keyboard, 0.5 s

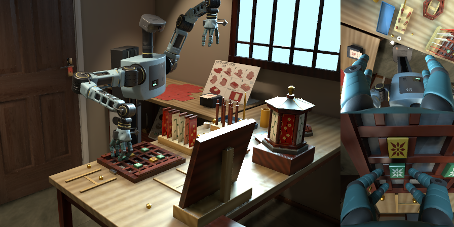R -226 726 1607, -15 98 -14, 69 0 -72, 51, tips 18 -37 131, 19 30 130, -19 26 131, -19 -26 131. L 233 262 2147, 0 100 0, -44 0 -90, 112, tips 19 66 131, 19 -66 131, -19 -66 131, -19 66 131. Base. Camera 765, 0 30 95, 100 -2 0

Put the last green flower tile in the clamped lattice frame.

R> x12 thumb 0 10 0 index 0 -11 1
